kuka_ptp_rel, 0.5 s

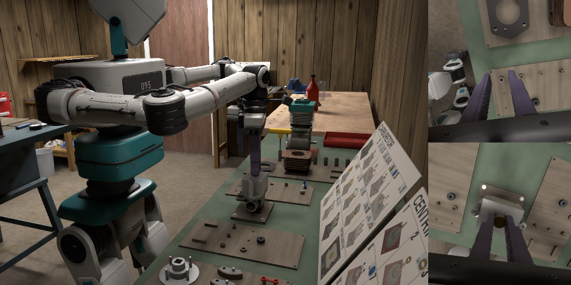R joints 88 5 -80 77 -94 99 61, 475 27 131, 0 0 -100, 18 -98 0, 19. L joints 98 64 -98 124 -87 87 -29, 373 265 97, 0 0 -100, 100 3 0, 30. Torso joints 390. Base. Camera 732 -863 480, -38 88 -28, 92 39 -3

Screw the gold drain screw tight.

R: PTP_REL {A1 -0.74, A2 -0.46, A3 1.36, A4 -0.30, A5 -1.15, A6 1.15, A7 59.39}
R: GRIP(9.6)
L: PTP_REL {A1 0.17, A2 0.04, A3 0.16, A4 -0.11, A5 0.28, A6 0.22, A7 -0.15}
SET_torso({t1 -2.1})
